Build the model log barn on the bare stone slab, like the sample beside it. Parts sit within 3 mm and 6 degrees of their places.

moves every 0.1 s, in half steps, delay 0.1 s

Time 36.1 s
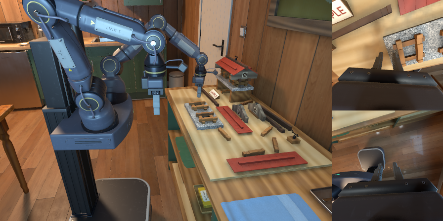C526 R491583420500600500502500400029e416500420 L549633576500600500470500405026e486528575

L503498592501540498500
L503498592500540500500
L504498594500540500500
L504500590500540500500
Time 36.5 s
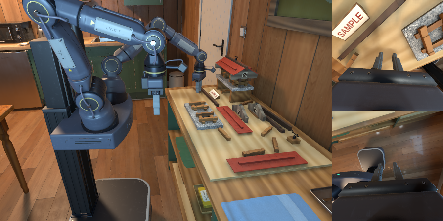C526 R491583420500600500502500400029e416500420 L550633595500600500444500417026e485532585

L504500590500540500500
L505500593500540500500
L504500590500540500500
L504500587501538498500
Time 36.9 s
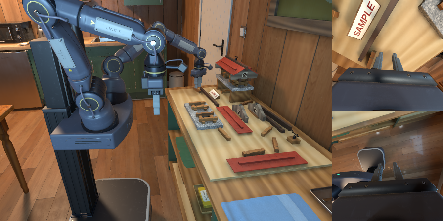C526 R491583420500600500502500400029e416500420 L552633614499600500422499437026e484540594

L503502584501538498500
L503504577500534500500
L502508557500526500500
L501510537501516498500
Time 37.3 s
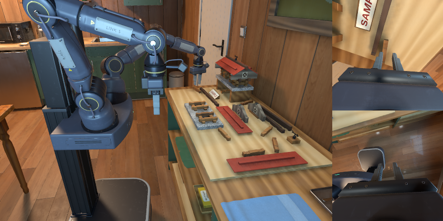C526 R491583420500600500502500400029e416500420 L553634631500600500410499457026e485550601

L500510517501508498500
L499506504
hold
L498500499500500500500
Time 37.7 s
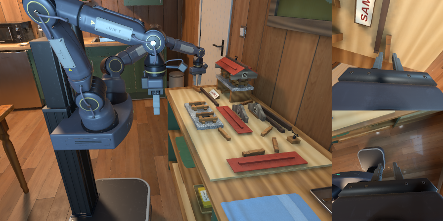C526 R491583420500600500502500400029e416500420 L553636633500600500408500461026e485552602

hold
hold
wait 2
L498496496
hold
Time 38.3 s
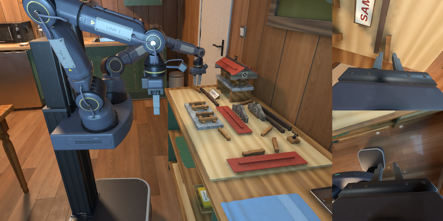C526 R491583420500600500502500400029e416500420 L553636633500600500408500461026e485552602

hold
hold
L499510497
L499522494
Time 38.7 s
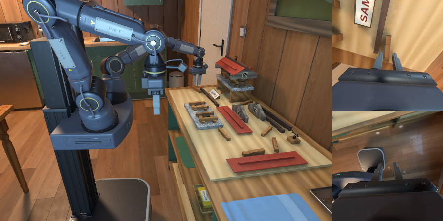C526 R491583420500600500502500400029e416500420 L553636633500600500408500461026e485552601

L499536494
L499540497
L498534499
L498526499
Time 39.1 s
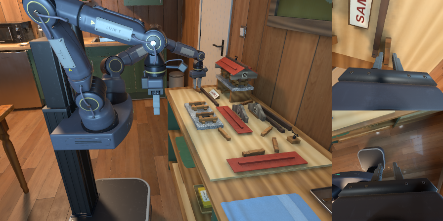C526 R491583420500600500502500400029e416500420 L553644632500600500408500461026e487557602

L498512499
L498504499
hold
L498498499500500500474
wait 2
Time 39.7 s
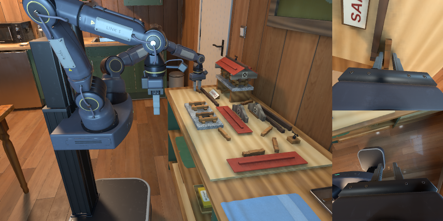C526 R491583420500600500502500400029e416500420 L553647632500600500408500461026e487558602

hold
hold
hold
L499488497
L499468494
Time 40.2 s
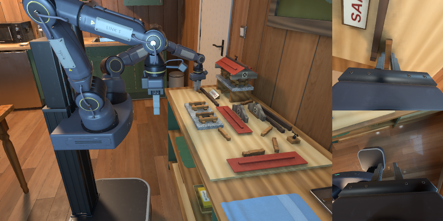C526 R491583420500600500502500400029e416500420 L553647632500600500408500461015e487558602

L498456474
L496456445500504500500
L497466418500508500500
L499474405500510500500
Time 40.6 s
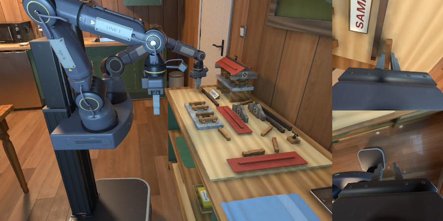C526 R491583420500600500502500400029e416500420 L553639624500600500407500462015e485547598

L498480395500510500500
L497482390500510500500
L497484390500510500500
L499484391500510500500
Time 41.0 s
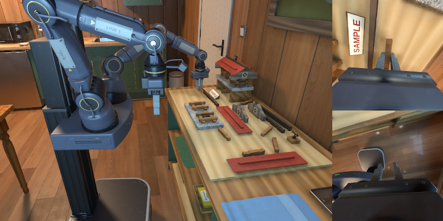C526 R491583420500600500502500400029e416500420 L553635603500600500405500469015e485537590

L499482391498510499500
L497482390497510501500
L498484392499510502500
L500486396500508500500
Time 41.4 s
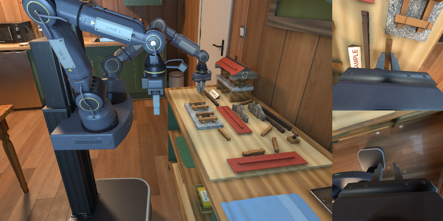C526 R491583420500600500502500400029e416500420 L553632580500600500403500476015e486532581

L499488405500508500500
L499490420500508500500
L496496437500506500500
L496502452498504499500
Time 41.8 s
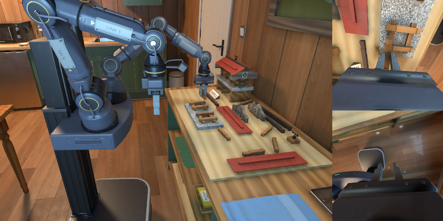C526 R491583420500600500502500400029e416500420 L553630561500600500402500482015e488530574

L497506464
L498508474500502500500
L498510484500502500500
L499512494
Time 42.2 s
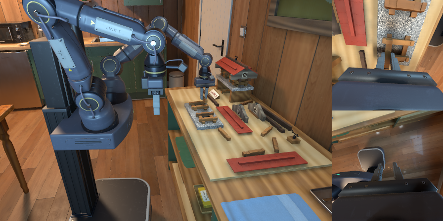C526 R491583420500600500502500400029e416500420 L553632554500600500401500484015e489530571

L498510499
L499508502
hold
L499502502
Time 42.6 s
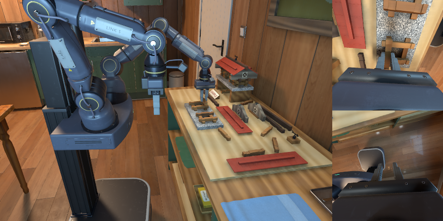C526 R491583420500600500502500400029e416500420 L553634553500600500401500484015e490531571

L497502501
L497502501
hold
hold
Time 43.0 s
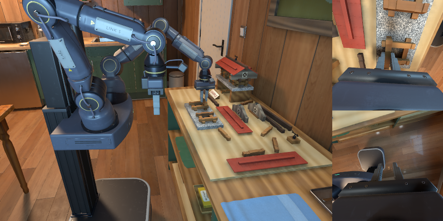C526 R491583420500600500502500400029e416500420 L553634553500600500401500484015e490532571

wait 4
L499500502
hold
hold
hold
L498506499
L499514497
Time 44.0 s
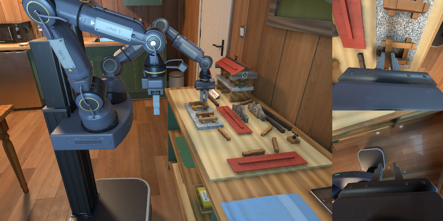C526 R491583420500600500502500400029e416500420 L553635553500600500401500484015e490532571

L498514499
L498508499
L497504501
hold
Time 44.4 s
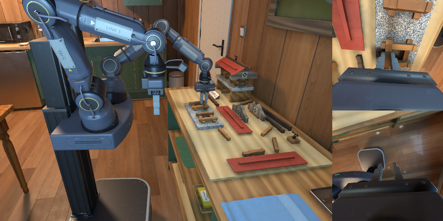C526 R491583420500600500502500400029e416500420 L553637553500600500401500484015e491533571

hold
L499500502500502500514
hold
L499500502500500500500
hold
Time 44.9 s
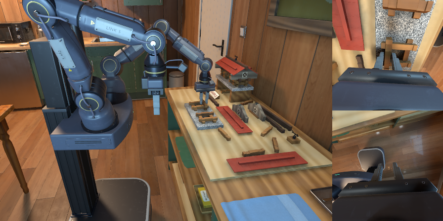C526 R491584420500600500502500400029e416500420 L553638553500600500401500484029e491533571

hold
L498498499
L498488499
L498470499
L497450501
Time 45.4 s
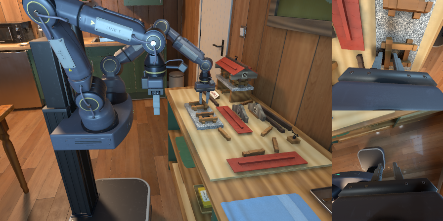C526 R491583420500600500502500400029e416500420 L554635553500600500401500484029e491532571

L497436501
L497436501
L498446499
L500464500
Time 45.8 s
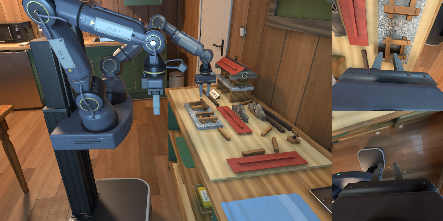C526 R491583420500600500502500400029e416500420 L553623553500600500401500484029e486527571

L499478502
L499490502
L497496501
hold
